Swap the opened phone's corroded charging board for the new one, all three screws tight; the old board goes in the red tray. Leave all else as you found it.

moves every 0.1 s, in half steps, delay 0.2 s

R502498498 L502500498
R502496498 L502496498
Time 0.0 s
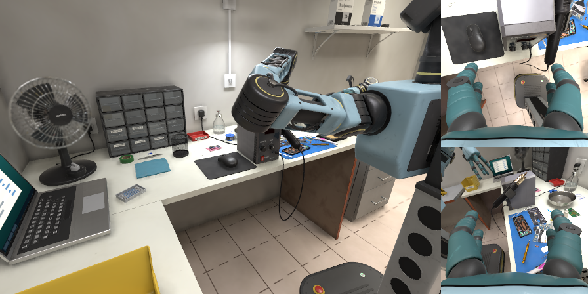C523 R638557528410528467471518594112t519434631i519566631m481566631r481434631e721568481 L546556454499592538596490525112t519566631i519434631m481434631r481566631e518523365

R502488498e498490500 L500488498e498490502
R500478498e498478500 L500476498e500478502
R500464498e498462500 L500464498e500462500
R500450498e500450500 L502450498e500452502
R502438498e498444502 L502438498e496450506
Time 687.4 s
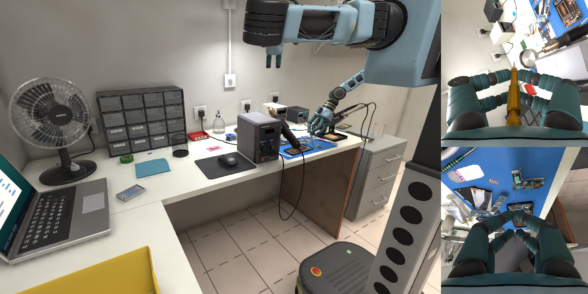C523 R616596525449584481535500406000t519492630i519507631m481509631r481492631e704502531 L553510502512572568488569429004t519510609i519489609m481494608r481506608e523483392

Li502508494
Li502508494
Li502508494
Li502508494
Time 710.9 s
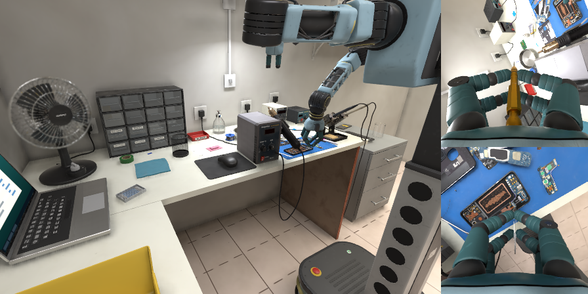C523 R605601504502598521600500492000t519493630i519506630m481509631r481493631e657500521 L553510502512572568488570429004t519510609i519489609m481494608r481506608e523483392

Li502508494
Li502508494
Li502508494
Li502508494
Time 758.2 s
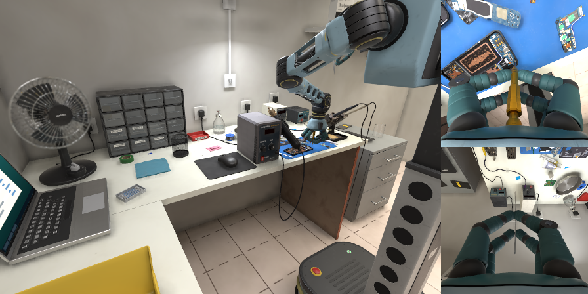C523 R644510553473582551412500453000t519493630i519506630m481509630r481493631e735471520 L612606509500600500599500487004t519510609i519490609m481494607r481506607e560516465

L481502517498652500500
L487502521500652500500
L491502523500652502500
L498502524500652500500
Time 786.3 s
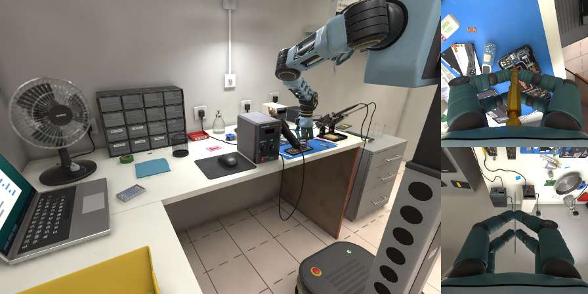C523 R644510553473582551411500453000t519493630i519506630m481509630r481493631e735471520 L602605520501600500483500402004t519510608i519490609m481495607r481506607e562510469

hold
hold
hold
L500500498500500500500
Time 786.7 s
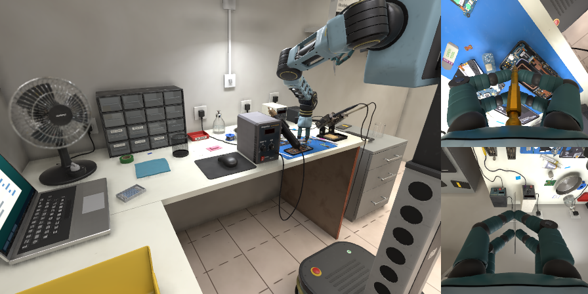C523 R644510553473582551411500453000t519493630i519506630m481509630r481493631e735471520 L602605521501600500465500406004t519510608i519490609m481495607r481506607e562510469

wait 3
L500498498
hold
hold
Lm500505496r500495496
Lt500496497i500507495m500504497r500496497
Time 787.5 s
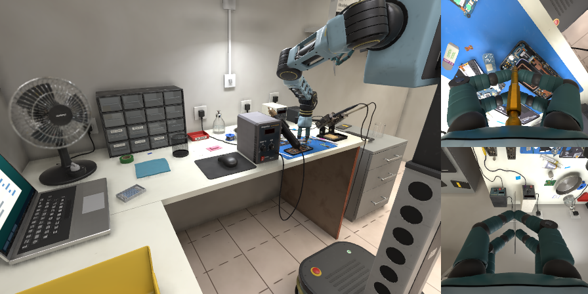C523 R644510553473582551412500453000t519493630i519506630m481509630r481493631e735471520 L602605521501600499465500406004t519510609i519490609m481495607r481506607e562510469

L498502496t500498499i500503498m500500499r500500499
L498504496502498502500t500501500i500499500m500497500r500503500
L498504494t500503500i500497500m500495500r500505500
L498504494500492502500t500504500i500496500m500494500r500506500
L497504488500456500500m500496500r500504500
L495504482500412500500t500501500m500498500r500502500
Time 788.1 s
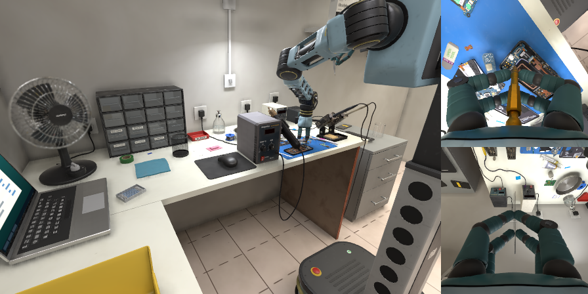C523 R644510553473582551411500453000t519493630i519506630m481509630r481493631e735471520 L602605521500600500467500406010t519513609i519487609m481490608r481510607e562510469

L496504476500374500500m500497501r500503501
L500504472500356500500m500497501
L506504474500350500500
L512502475500348500500m500498501
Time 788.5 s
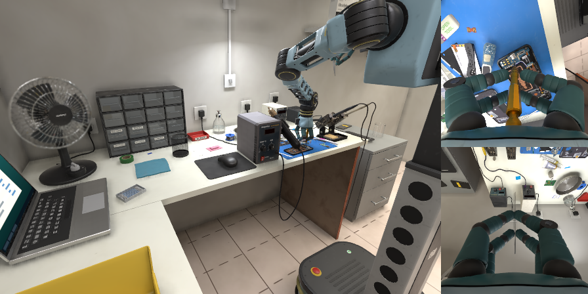C523 R644510553473582551412500453000t519493630i519506630m481509630r481493631e735471520 L602605518500600500521500402013t519514609i519485609m481487608r481513608e560510468

L515502479500348500500m500499501
L519504481498348500500r500500501
L521504485498348500500
L523504490498348500500
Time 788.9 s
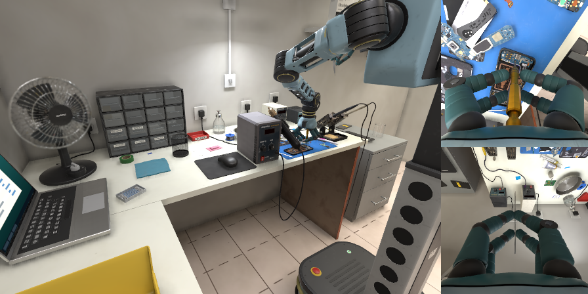C523 R644510553473582551412500453000t519493630i519506630m481509630r481493631e735471520 L604605515501600500586500449013t519514609i519485609m481485609r481514608e558512466

L526502496500348500500
L526504500500348500500
L524502506500346500500
L521504511498346500500
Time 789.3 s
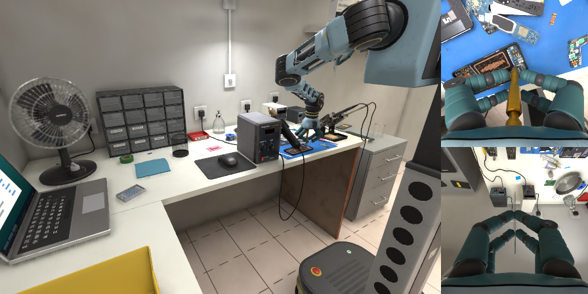C523 R644510553473582551411500453000t519493630i519506630m481509630r481493631e735471520 L608605514501600500596499529013t519514609i519485609m481485609r481514609e560516465

L515504515498346500500
L513502517498348500500
L507504522500348500500
L503504522500348500500
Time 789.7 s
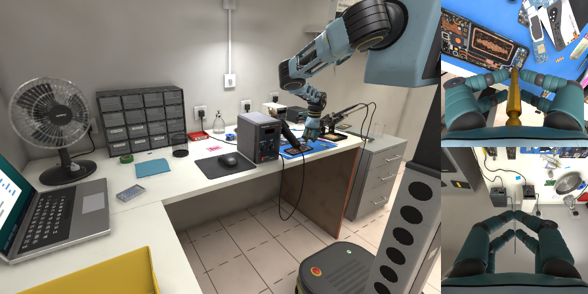C523 R644510553473582551411500453000t519493630i519506630m481509630r481493631e735471520 L611605517500600500543500590013t519514609i519485609m481485609r481514609e564519465

L497504522500348500500
L491502523500348500500
L487502521500346500500
L483502519500346500500
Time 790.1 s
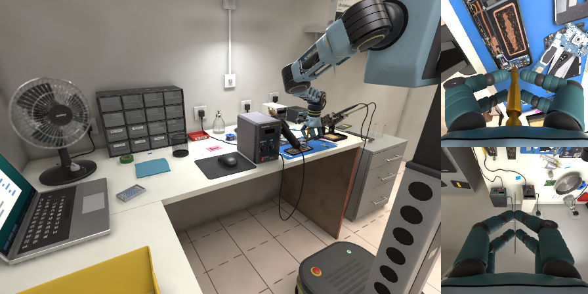C523 R644510553473582551411500453000t519493630i519506630m481509630r481493631e735471520 L611605521500600500463500593013t519514609i519485609m481485609r481514609e568522464

L479504513500346500500
L474504508502348500500
L472504504502348500500
L472504498502352500500
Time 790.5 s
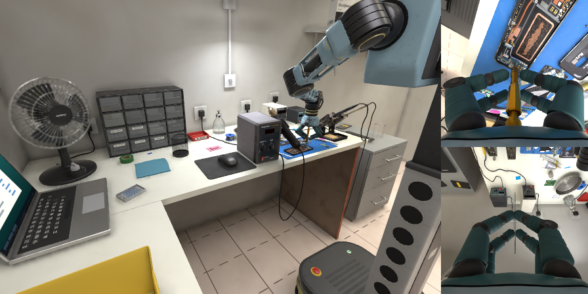C523 R644510553473582551412500453000t519493630i519506630m481509630r481493631e735471520 L609605523500600499410500544013t519514609i519485609m481485609r481514609e569524464

L478504497500388500500
L488504497500434500500
hold
hold
